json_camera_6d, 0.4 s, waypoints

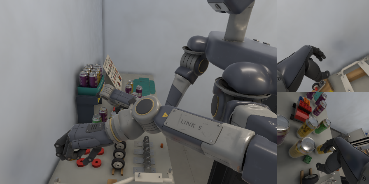R -90 159 1147, 7 94 34, 54 -32 78, 42, tips 15 18 124, 23 75 126, 6 75 125, -10 40 66, -22 39 60. L -164 170 507, -43 82 38, 90 39 17, 41, tips 15 -19 124, 24 -75 126, 7 -75 126, -10 -40 66, -21 -39 60. Base. Camera 1568, 6 -91 -42
{"right": {"position": [-0.090, 0.159, 1.147], "rotation": [-0.837, -0.132, 0.532, 0.544, -0.320, 0.776], "gripper": 0.042, "thumb": [0.015, 0.018, 0.124], "index": [0.023, 0.075, 0.126], "middle": [0.006, 0.075, 0.125], "ring": [-0.010, 0.040, 0.066], "little": [-0.022, 0.039, 0.060]}, "left": {"position": [-0.164, 0.170, 0.507], "rotation": [0.005, -0.415, 0.910, 0.903, 0.393, 0.174], "gripper": 0.041, "thumb": [0.015, -0.019, 0.124], "index": [0.024, -0.075, 0.126], "middle": [0.007, -0.075, 0.126], "ring": [-0.010, -0.040, 0.066], "little": [-0.021, -0.039, 0.060]}, "base": [0.000, 0.000, 0.000]}

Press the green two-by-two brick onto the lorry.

{"right": {"position": [-0.094, 0.252, 1.190], "rotation": [-0.836, -0.132, 0.532, 0.544, -0.320, 0.776], "gripper": 0.044, "thumb": [0.015, 0.018, 0.124], "index": [0.023, 0.076, 0.126], "middle": [0.006, 0.076, 0.126], "ring": [-0.010, 0.041, 0.065], "little": [-0.021, 0.039, 0.059]}, "left": {"position": [-0.164, 0.170, 0.507], "rotation": [0.005, -0.416, 0.910, 0.903, 0.392, 0.174], "gripper": 0.042, "thumb": [0.015, -0.018, 0.124], "index": [0.024, -0.075, 0.126], "middle": [0.006, -0.075, 0.126], "ring": [-0.010, -0.040, 0.066], "little": [-0.021, -0.039, 0.059]}, "base": [0.000, 0.000, 0.000]}
